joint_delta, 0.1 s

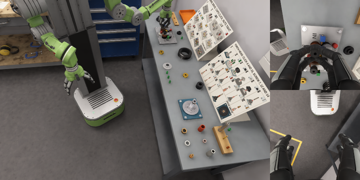R joints -8 -68 96 83 122 146 39, 330 -160 966, 0 0 -100, 0 100 0, 126, tips 18 -74 147, 18 74 147, -18 74 147, -18 -74 147. L joints 91 12 31 64 52 -137 -154, 70 676 872, 0 0 -100, 41 91 0, 0, tips 19 4 145, 18 -2 145, -18 -4 145, -18 4 145. Torso joints 746. Base. Camera 953 -222 1761, -45 32 -83, 55 83 2

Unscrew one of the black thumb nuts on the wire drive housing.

Ri500500500m500500500 L500481548461488519782501t500492496i500513493m500513493r500487493 B500500500
